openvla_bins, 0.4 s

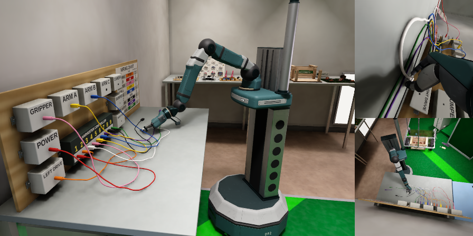R -181 65 1361, -80 43 43, -33 30 -90, 12, tips 15 28 125, 15 66 125, 6 44 72. Base. Camera 491, -1 -95 -31

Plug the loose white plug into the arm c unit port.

128 124 128 128 128 128 36 128 127 128 128 129 128 128 128 129 128 128 128
